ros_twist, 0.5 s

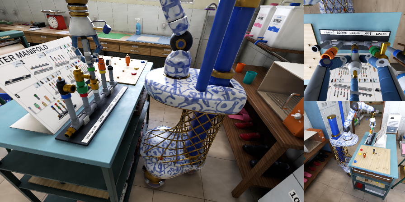R 412 259 1036, -2 -1 -100, 51 86 -2, 24, tips 0 -18 145, 18 12 145, -17 10 145. Base. Camera 99 754 1235, 9 -81 -58, -99 -16 6

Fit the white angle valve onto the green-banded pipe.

twist: {linear: {x: 0.001, y: 0.000, z: -0.012}, angular: {x: 0.00, y: 0.00, z: 0.00}}
gripper: {position: 0.034}
thumb: {thumb_x: 0.000, thumb_y: 0.018, thumb_z: -0.020}
index: {index_x: -0.019, index_y: -0.011, index_z: -0.035}
middle: {middle_x: 0.018, middle_y: -0.009, middle_z: -0.032}
cmd_vel: {linear: {x: 0.000, y: 0.000}, angular: {z: 0.000}}
